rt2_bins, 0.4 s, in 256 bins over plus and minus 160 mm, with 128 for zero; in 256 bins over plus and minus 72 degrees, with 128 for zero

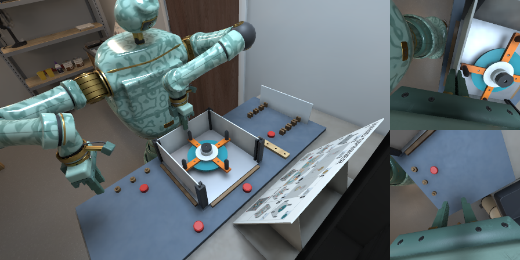R 422 -373 999, 0 1 -100, 94 -35 0, 30. L 318 -3 929, 0 0 -100, 100 -1 0, 3. Base. Camera 893 -313 1452, -65 40 -65, 62 78 -13

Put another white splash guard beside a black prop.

0 128 128 128 128 128 128 185 128 128 128 128 128 128 216 128 128 128
